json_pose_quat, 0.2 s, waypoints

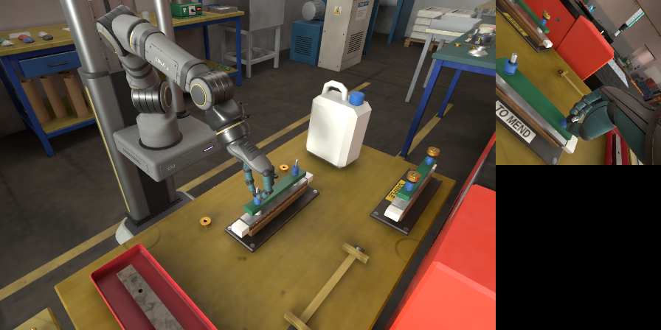R 585 -76 110, 0 0 -100, 100 1 0, 12, tips 12 26 104, 20 50 106, 5 50 105. Base. Camera 876 -404 497, -56 58 -59, 72 70 0
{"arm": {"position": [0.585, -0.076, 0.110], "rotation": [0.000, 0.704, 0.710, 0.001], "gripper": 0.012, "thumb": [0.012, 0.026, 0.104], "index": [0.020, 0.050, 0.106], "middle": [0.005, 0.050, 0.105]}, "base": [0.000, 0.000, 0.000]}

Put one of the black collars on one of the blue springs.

{"arm": {"position": [0.585, -0.076, 0.107], "rotation": [0.001, 0.705, 0.710, 0.001], "gripper": 0.014, "thumb": [0.011, 0.024, 0.104], "index": [0.020, 0.051, 0.106], "middle": [0.005, 0.052, 0.105]}}
